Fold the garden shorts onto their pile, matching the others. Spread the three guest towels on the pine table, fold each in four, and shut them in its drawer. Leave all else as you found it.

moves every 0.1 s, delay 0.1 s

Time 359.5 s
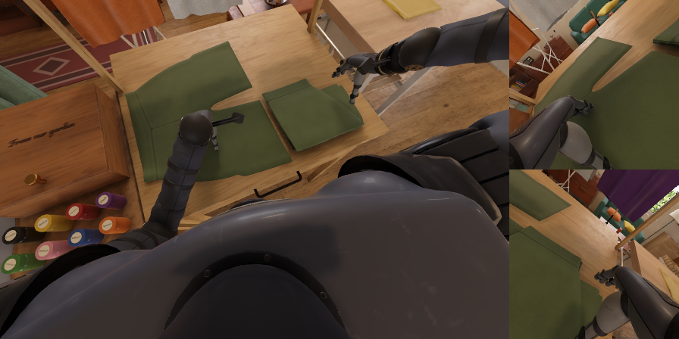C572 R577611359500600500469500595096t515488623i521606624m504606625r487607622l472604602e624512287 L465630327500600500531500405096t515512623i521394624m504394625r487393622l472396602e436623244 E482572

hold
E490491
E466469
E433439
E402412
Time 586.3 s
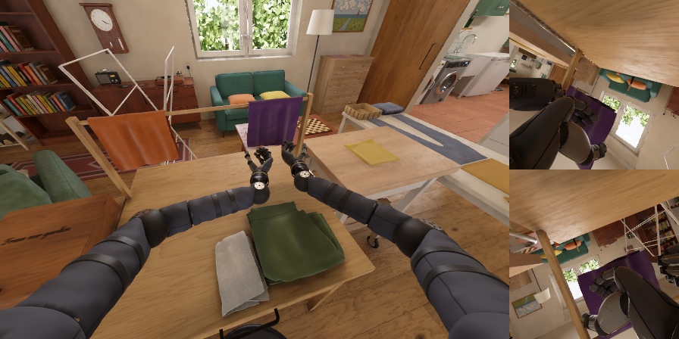C542 R551605407544469584430547554040t515519624i521574625m504574625r488575622l472577609e595592294 L500605394456470585430453447039t515480624i521426625m504425625r488425621l473423609e437595304 E500541

R498507509499498482500 L500506510500501518500
R499508508500499482500 L500507509499501517500
R499508508500499483500 L500507509499501517500
R499508508500499483500e493493508 L500508509499501518500
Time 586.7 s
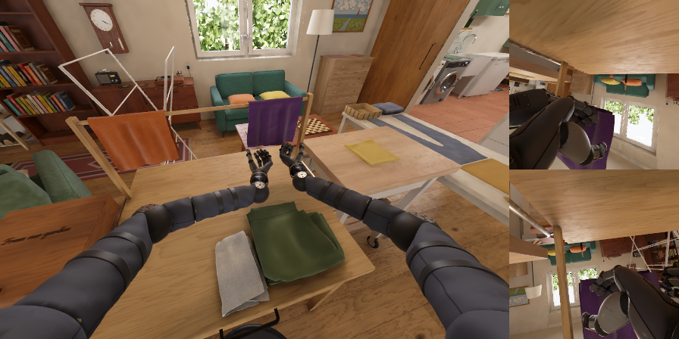C542 R550608411533459585444564552040t515519624i521574625m504574625r488575622l472577609e592590297 L501607398467460585444435448039t515480624i521426625m504425625r488425621l473423609e439592305 E500541

R499509508500499482500 L500508508499501518500
R499509507500498482500 L499508508500501517500
R498510507499498483500 L499508508500501517500e505492503
R498509507500499483500 L499509507499501518500
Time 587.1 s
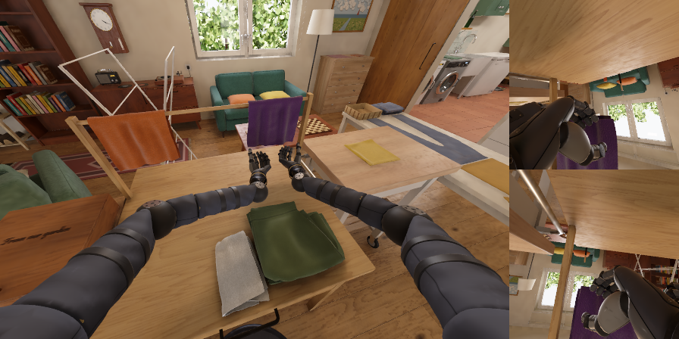C542 R549612415518452586463578551040t515519624i521574625m504574625r488575622l472577609e589588300 L501611402480452586463423448039t515480624i521426625m504425625r488425621l473423609e442590307 E500541

R498510506500499483500 L499509507499501518500
R498511505499499482500 L498510507499501517500
R498511506500499482500 L498510506499501517500
R497510505500499483500 L498510506499501517500
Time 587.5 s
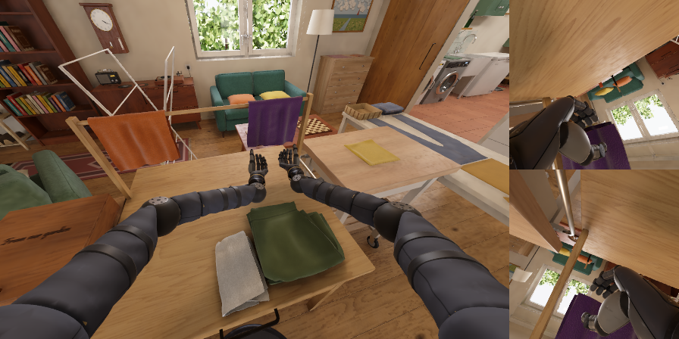C542 R547617418503449586484585550040t515519624i521574625m504574625r488575622l472577609e584588302 L501615405495450586485415450039t515480624i521426625m504425625r488425621l473423609e445589308 E500541

R498508504500499486500 L498508505500501514500
R499506503500499491500 L499505503500501509500
R500503501500500495500 L499503501500500505500
hold
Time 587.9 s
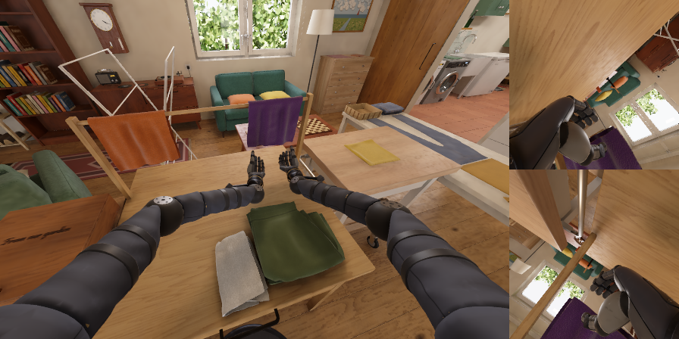C542 R546620419495450586497586550040t515519624i521574625m504574625r488575622l472577609e581588303 L501618407503449586498414450039t515480624i521426625m504425625r488425621l473423609e446589307 E500541

hold
hold
R500497504502498501500 L501496503502498500500
R500494507504496501500 L502492507504496500500
R500494508505495501500 L503491508505495500500
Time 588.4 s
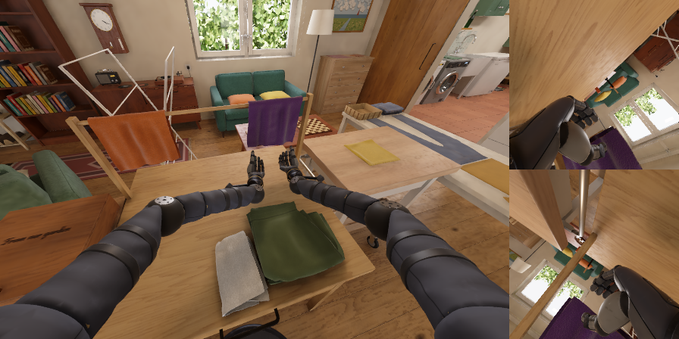C542 R546619420493448585496585552040t515519624i521574625m504574625r488575622l472577609e580588303 L501617408502448585499415448039t515480624i521426625m504425625r488425621l473423609e450589307 E500541

R501495508505495501500 L502492507505494500500
R500496507504496500500 L501493506504495500500
R498496507503497500500 L500493505503497500500e512504496
R499495507 L499493505
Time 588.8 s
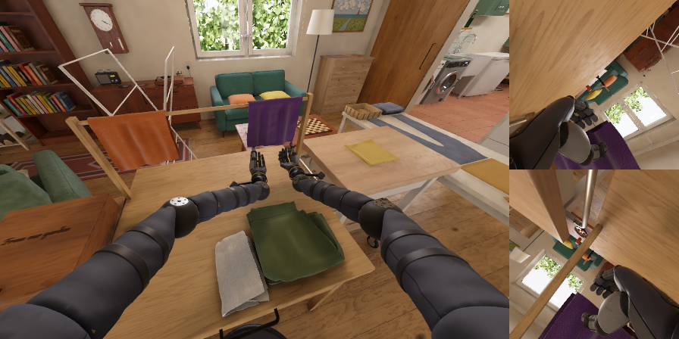C542 R546616423488442581492582557040t515519624i521574625m504574625r488575622l472577609e576589304 L501613411496442581504419442039t515480624i521426625m504425625r488425621l473423609e458589306 E500541

R498495506 L498495504
R499496506 L499495505
R499497506 L499496505
R499496506 L500497505
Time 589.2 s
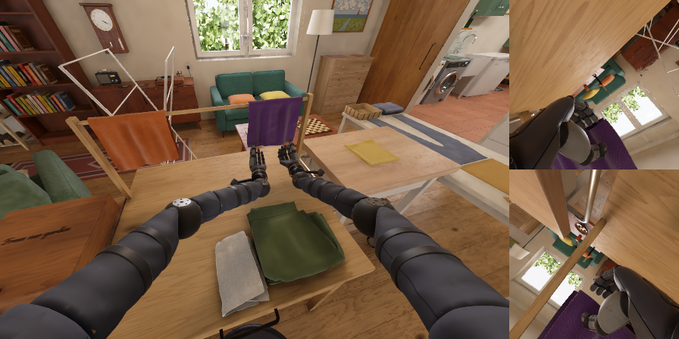C542 R546614426488441580491581558040t515519624i521574625m504574625r488575622l472577609e572588305 L501611413495441581504419442039t515480624i521426625m504425625r488425621l473423609e459589306 E500541

R499496505 L499499506
R499496504 L499499505
R499496503 L499498503
R500495501 L500497501
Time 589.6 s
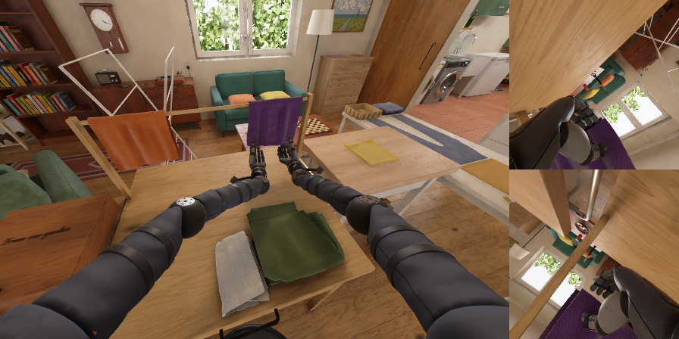C542 R545613428488441580491581558040t515519624i521574625m504574625r488575622l472577609e570587306 L500610415495441581504419441039t515480624i521426625m504425625r488425621l473423609e461588306 E500541

R500494500 L500496500
R501493500 L500493499
R500493500 L500492499
R499495499
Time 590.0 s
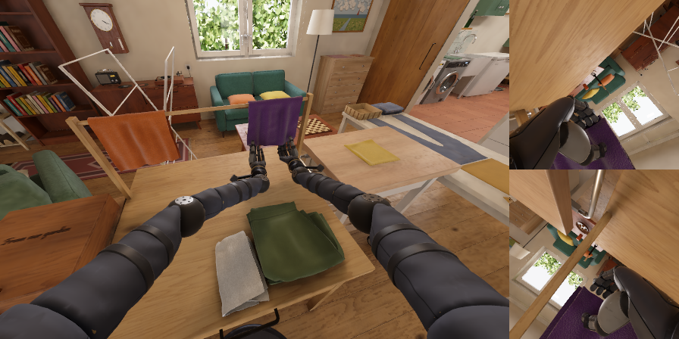C542 R545610428488441580491581558040t515519624i521574625m504574625r488575622l472577609e572586306 L501608415495441581504419442039t515480624i521426625m504425625r488425621l473423609e459587307 E500541

L499498500
R500500500
hold
hold
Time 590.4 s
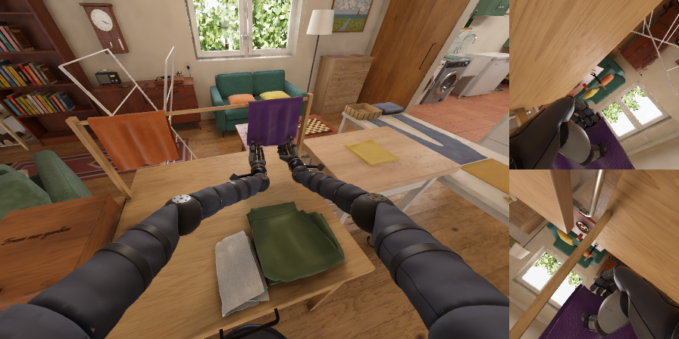C542 R545609428488441580491581558040t515519624i521574625m504574625r488575622l472577609e572586306 L500607415495441581504419442039t515480624i521426625m504425625r488425621l473423609e458587307 E500541

hold
hold
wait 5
R500504500 L500504500
R500508500 L500508500
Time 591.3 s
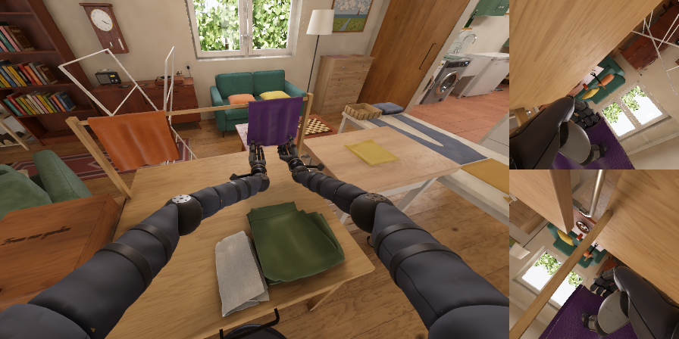C542 R545610428488441580491581558040t515519624i521574625m504574625r488575622l472577609e572586306 L500607415495441581504419442039t515480624i521426625m504425625r488425621l473423609e459587307 E500541

R500509500 L500509500
R500506500 L499507501
R500503500 L500504501
R500501501 L500501502
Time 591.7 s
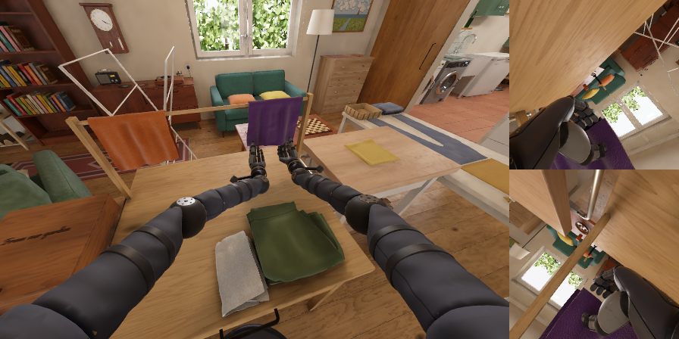C542 R545613428488441580491581558040t515519624i521574625m504574625r488575622l472577609e569587306 L500611415495441581504419441039t515480624i521426625m504425625r488425621l473423609e462588306 E500541

R499500503 L499500504
R498499505 L499499505
R499498504 L500498504
R499497501 L500497502
